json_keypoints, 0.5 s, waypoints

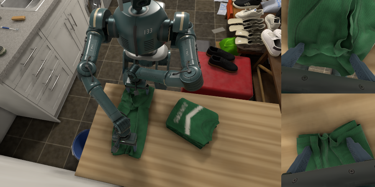R 620 16 850, 29 2 -96, 1 -100 -1, 83. L 277 10 853, 0 0 -100, 2 -100 0, 108. Base. Camera 759 190 1738, -46 -16 -87, -19 98 -8
{"right": {"points": [585.1, 14.1, 965.1, 619.3, 67.5, 851.0, 620.7, -35.3, 849.6]}, "left": {"points": [277.8, 9.5, 973.4, 278.6, -54.0, 853.2, 276.1, 73.6, 853.5]}, "base": [0.0, 0.0, 0.000]}

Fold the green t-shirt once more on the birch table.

{"right": {"points": [584.7, 14.6, 960.6, 619.0, 68.0, 846.5, 620.5, -34.8, 845.2]}, "left": {"points": [277.5, 10.1, 967.3, 278.7, -54.4, 847.8, 276.3, 73.1, 846.9]}, "base": [-0.1, 0.0, 0.000]}
